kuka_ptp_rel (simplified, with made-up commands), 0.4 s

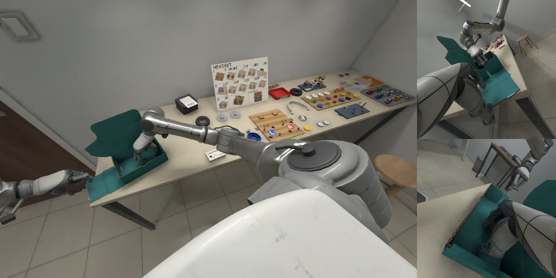R joints 44 22 -41 91 68 -80 -40, 613 -15 20, 1 -5 -100, -6 100 -5, 41, tips 14 22 134, 26 78 135, 7 81 135, -11 44 72. L joints 46 60 -56 79 136 -59 -86, 617 267 30, 2 -38 -93, -5 92 -38, 26, tips 15 -21 122, 17 -80 123, 7 -47 80, -11 -44 72. Torso joints 732. Base. Camera 117 -42 627, 54 -37 -76, -56 -83 0

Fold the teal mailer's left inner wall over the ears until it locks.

R: PTP_REL {A1 -0.09, A2 -0.01, A3 -0.03, A4 -0.03, A5 -0.05, A6 0.09, A7 -0.08}
R: GRIP(47.1)
R: SET_index({index_x 0.0, index_y 1.3, index_z -0.1})
L: PTP_REL {A1 -3.03, A2 -4.46, A3 2.94, A4 -7.59, A5 4.46, A6 -3.91, A7 -7.75}
L: GRIP(26.4)
SET_torso({t1 1.2})
